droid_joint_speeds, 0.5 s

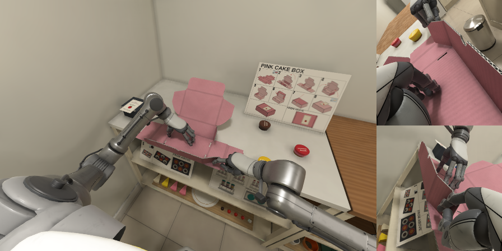R joints 38 42 -65 130 31 -52 27, 474 13 877, 10 21 -97, 42 88 23, 0, tips 27 86 102, 32 118 131, 6 43 71, -11 40 63. L joints 21 37 -5 111 77 -96 -51, 555 277 875, 9 -3 -100, -7 100 -3, 104, tips 9 11 132, 25 -113 135, 6 -113 135, -11 -113 131. Torso joints 730. Base. Head 25 43. Camera 124 34 1434, 66 30 -68, 42 -91 0

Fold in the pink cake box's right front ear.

[0.68, -0.17, -0.24, -0.47, 1.04, 0.20, -0.74, 1.00, 0.000, 0.000, 0.000, 0.000, 0.000, 0.000, 0.000, 0.000, 0.000, 0.000, 0.000, 0.000, 0.00, 0.00, 0.00, 0.01, 0.00, 0.00, 0.00, 0.00, 0.000, 0.000, 0.000, 0.000, 0.000, 0.000, 0.000, 0.000, 0.000, 0.000, 0.000, 0.000, 0.000, 0.000, 0.000, 0.000, 0.00, 0.00]
